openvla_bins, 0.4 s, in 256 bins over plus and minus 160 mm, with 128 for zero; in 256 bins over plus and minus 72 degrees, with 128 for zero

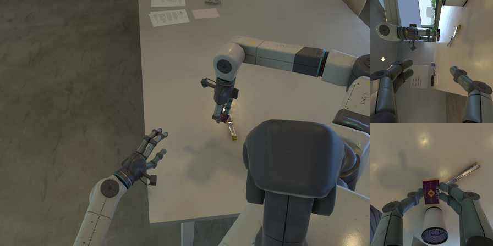R 126 -28 1076, -1 67 74, 45 -66 60, 27, tips 0 -22 145, 12 22 146, -12 22 146. L -73 65 960, 62 -58 54, -1 68 73, 74, tips 0 46 146, 12 -45 147, -12 -45 147. Camera 905, 1 -67 -74

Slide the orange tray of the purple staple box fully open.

78 135 86 128 88 84 24 128 128 128 128 128 128 128 128 128 128 128 128 128 128 128 149 128 128 128 128 128 128 128 128 128
